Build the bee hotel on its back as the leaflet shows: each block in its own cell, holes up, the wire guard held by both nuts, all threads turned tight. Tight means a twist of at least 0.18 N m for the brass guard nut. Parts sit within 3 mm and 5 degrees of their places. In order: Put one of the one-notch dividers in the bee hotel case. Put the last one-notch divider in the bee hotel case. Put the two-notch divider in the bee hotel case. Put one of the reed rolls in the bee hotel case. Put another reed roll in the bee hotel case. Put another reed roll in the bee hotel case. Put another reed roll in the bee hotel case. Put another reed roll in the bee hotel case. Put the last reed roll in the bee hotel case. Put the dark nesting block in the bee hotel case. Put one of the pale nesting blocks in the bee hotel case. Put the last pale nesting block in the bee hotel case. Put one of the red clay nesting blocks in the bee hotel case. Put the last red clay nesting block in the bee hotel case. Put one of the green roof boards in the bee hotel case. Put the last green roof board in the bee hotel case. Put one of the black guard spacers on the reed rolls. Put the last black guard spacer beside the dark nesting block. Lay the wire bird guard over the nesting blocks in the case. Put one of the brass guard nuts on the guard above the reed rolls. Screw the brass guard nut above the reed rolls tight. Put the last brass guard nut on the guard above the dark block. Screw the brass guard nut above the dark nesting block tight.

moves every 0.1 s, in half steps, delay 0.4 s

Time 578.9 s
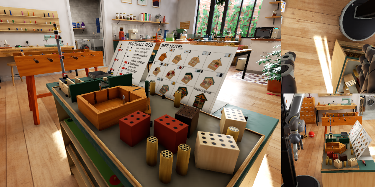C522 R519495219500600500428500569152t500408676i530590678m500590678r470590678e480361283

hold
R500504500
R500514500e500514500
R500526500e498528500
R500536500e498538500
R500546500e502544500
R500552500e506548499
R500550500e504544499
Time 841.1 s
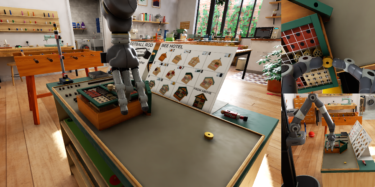C522 R487552372501600500527500404018t500477658i530618662m500518659r470616663e450398336

R502500500500452500500t500498500m500502500
R502500500500408500500t500496500m500503499
R502500500500390500500t500497500
R500500500498388500500
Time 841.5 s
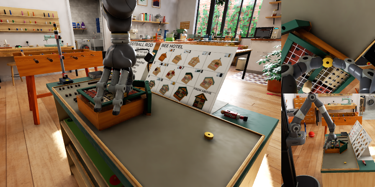C522 R486552372501600500468500405019t500477658i530613666m500519660r470611667e444399340

R500500500498388500500m500501500
R500500500500388500500t500501500i500503497r500504497e538498472
R502500500500390500500i500505496m500501501r500505496
R502498500500398500500t500506500i500506494m500497501r500508494
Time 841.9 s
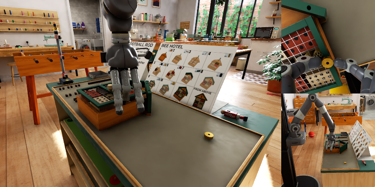C522 R487552372501600500526500403025t500473658i530618663m500522660r470616663e449398336

R498498502500438500500m500496501
R500500500500490500500t500501500m500495500
R500500498500548502500t500499500m500498500
R500500498500592502500t500503498i500503497m500494497r500498502
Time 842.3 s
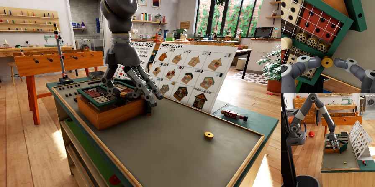C522 R487552372501600500594499467026t500474658i530622660m500523660r470620660e456398331

R500500500500610500500t500507496i500501500m500489494r500494505
R498500500502612500500t500510495i500497503m500485492r500493506
R500500500502612500500i500494505r500492506e471500521
R500500500500612500500t500510496i500492506m500485493r500492506
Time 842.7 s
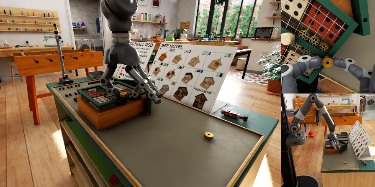C522 R487552373501600500595499469022t500475658i530619662m500520661r470625657e457398330

R498500500500610500500i500493505r500492506
R498498500500602500500i500495503r500492505
R500498500500562500500i500499501r500492505
R500500500500520498500r500492505
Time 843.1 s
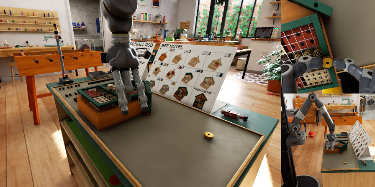C522 R487552372500600501527500404018t500477658i530616665m500518660r470617663e450398335

Ri500503498r500492505
R500500500500498500500r500492504
Rr500492504
Rt500507497i500502499m500488495r500496502
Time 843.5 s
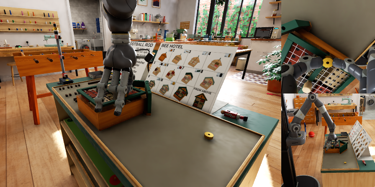C522 R487552372501600500467500406018t500477658i530605672m500519660r470607670e444399340

Rt500502499i500501499m500496498r500502499
R500498500500492500500t500499500i500501500m500501500r500505498
R500500500500450500500t500498500m500502500
R502500498500408500500t500497500m500503500e536494472
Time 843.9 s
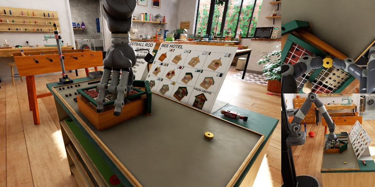C522 R487552372501600500467500405018t500477658i530605672m500519660r470598675e443399341

R502500498500392500500t500497500
R502500500500390500500t500497500
R500500500500388500500
R500500502498388502500t500500499i500506496m500501500r500506496
